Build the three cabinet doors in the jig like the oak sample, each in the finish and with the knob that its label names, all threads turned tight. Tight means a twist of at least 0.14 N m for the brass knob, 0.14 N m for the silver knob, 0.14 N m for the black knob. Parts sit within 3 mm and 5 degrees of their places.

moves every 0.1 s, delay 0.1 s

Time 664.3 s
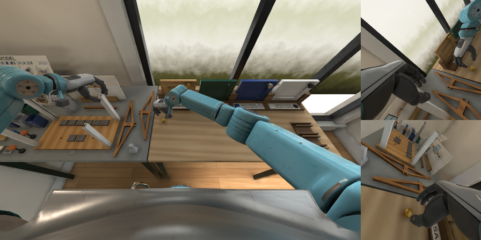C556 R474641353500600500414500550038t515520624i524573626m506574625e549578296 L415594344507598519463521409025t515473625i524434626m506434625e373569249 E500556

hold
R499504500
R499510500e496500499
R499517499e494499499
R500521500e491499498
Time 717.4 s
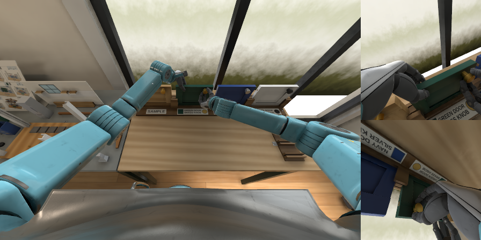C556 R536618375500500600453588500024t513528625i525566626m506568627e599579284 L505617384542591500500500400013t515467624i524439626m506439625e447578297 E500556

Ri499503500m500500499
Ri500500499
R500501500500500493500t501500500i500499500
R500501501500500481500
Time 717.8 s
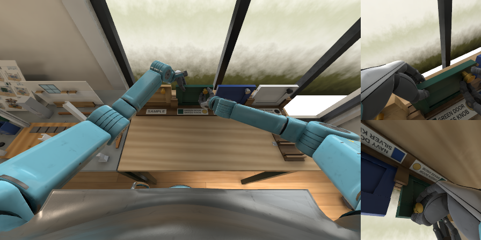C556 R536618375500500600453588500030t514525625i523570625m506570626e599579284 L505617384542591500500500400013t515467625i524440626m506439625e447578297 E500556

R499500501500500469500
R499499501500500459500
R500500500500500454500
R500500500500500452500
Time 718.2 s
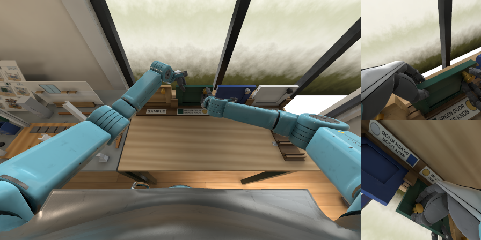C556 R536619375499500600492600500029t515525625i524569626m506570626e592575291 L505617384542591500500500400013t515467624i524440626m506439625e447578297 E500556

R499500500500501456500
R499500500500501462500
R499500500500501474500t500506500i500494500m500494500
R500500500500500488500m500489500
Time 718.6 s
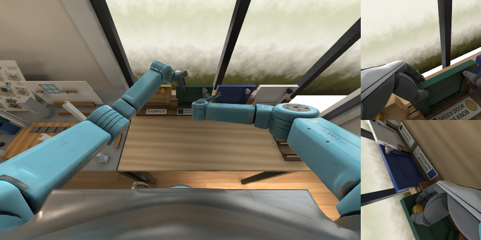C556 R536619375499500600552585501029t515525625i524569626m506570626e578574298 L505617384542591500500500400013t515467625i524440626m506439625e447578297 E500556

Rt500506500i500494500m500494500
R501500501t500501499i500494499m500499499
Rt501510497m500495497
Rt503526491i498489496m500487494
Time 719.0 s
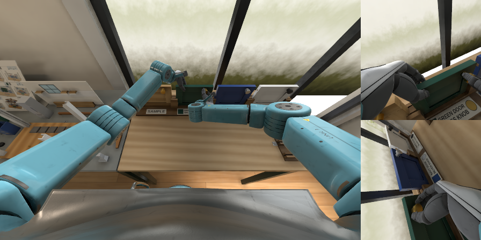C556 R536619375499500600561579501021t515527625i524563626m506565626e575574298 L505617384542591500500500400013t515467624i524439626m506439625e447578297 E500556

Rt504532488i498486495m499484493
R500500500
R500500500500500506500
R500500500500500516500i497487495
R501501500500500526500t505531487i497486495m500483493
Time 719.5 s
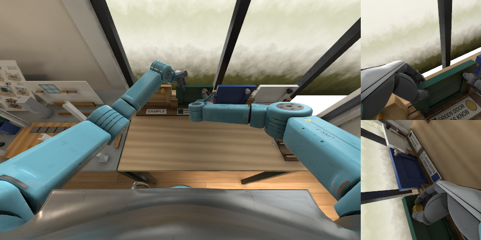C556 R536618375499500600556583501017t514530624i525561625m505563625e576573298 L505617384542591500500500400013t515467625i524440626m506439625e447578297 E500556

R500501500500500534500t507535484i496484493m500481491e527499492
R500501500500500535500t509538481i496483493m500479490
R499501500500500531500t512540480m500478489
R499500500500499522500 L500502500500500500500
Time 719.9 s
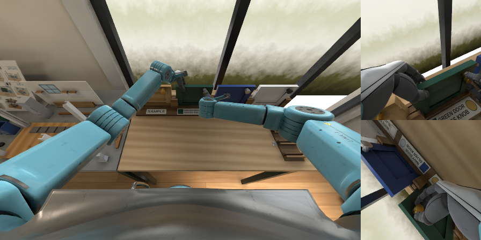C556 R536618375500499600514599500016t508531623i524559625m505565626e586573295 L505617384542591500500500400013t514467625i524440626m506439625e447578297 E500556

R498500500500499511500t515538481
Rt516537482i497485494
Rt517535483i497486494
Rt517534484m498478489
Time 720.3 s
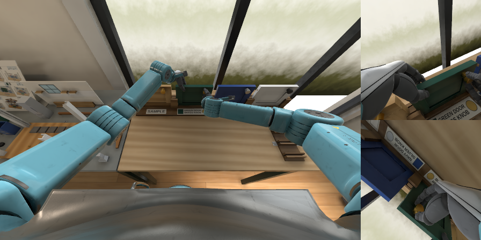C556 R536619375500500600500600500015t507532623i524559625m507565626e591574292 L505617384542591500500500400013t514467625i524440626m506439625e447578297 E500556

R499500500500500501500t517533485i497487495m498479490
R499500501500500505500t517533485
R499500501500500510500t518533485
R499500500500500513500
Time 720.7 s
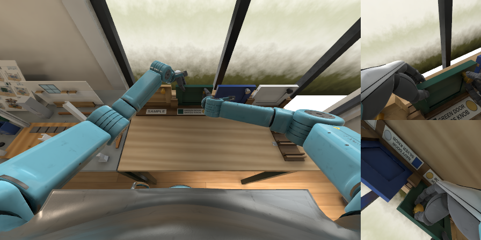C556 R536619375500500600495600500016t508531623i524559625m508565626e591574292 L505617384542591500500500400013t514467625i524440626m506439625e447578297 E500556

R499500500500500513500
R499500501501500509500t519533485i497488495m497478490
R498499501t508530486
Rt494515492i499491496m499490495
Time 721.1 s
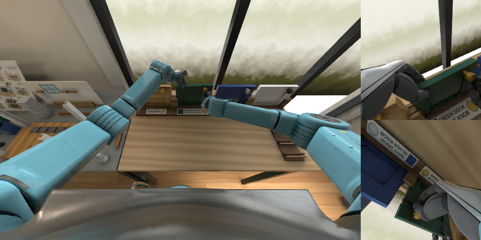C556 R536619375500500600481598500000t526549618i522556623m506553621e594575289 L505616384543590500500500400013t514467625i524440626m506439625e447578297 E500556

Rt493513494i499487495m500494497
Rt494511496i499488496m500495499 L501506499
Rt495508497i499490496m500497499
Rt494495502i500498499m500505502
Rt493480505i501507500m501514503
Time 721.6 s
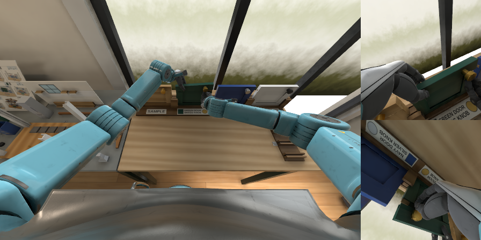C556 R536619375500499600481598501000t522550618i523558625m506551621e594576289 L505616384543590500500500400013t514467624i524440626m506439625e447578297 E500556

Rt493475506i501511501m501517504
Rt493473506
Rt494475504 Lt503472489
Rt495479502m500502500
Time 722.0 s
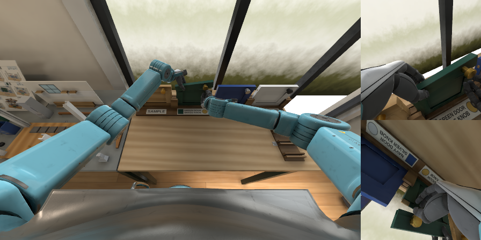C556 R536619375500499600481598501016t518536622i524567625m507567625e594576289 L505615384543590501501500400013t514467624i524440626m506439625e447578297 E500556

Rt495481502
Rt496484501
Rt496487501
R499500501500499493500
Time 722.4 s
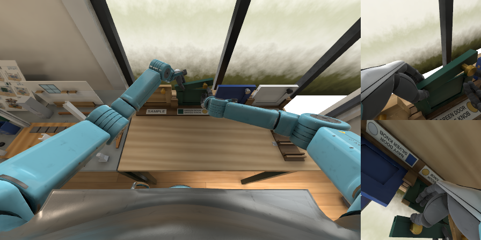C556 R536619375500499600481598501032t516521624i524569625m507569625e594576289 L505615384543590501501500400013t514467624i524440626m506439625e446578297 E500556

R499500501499499480500t495493500
R498499501499500466500t495495500
R496499501500500456500t494497500
R494499501500499454500t491498500
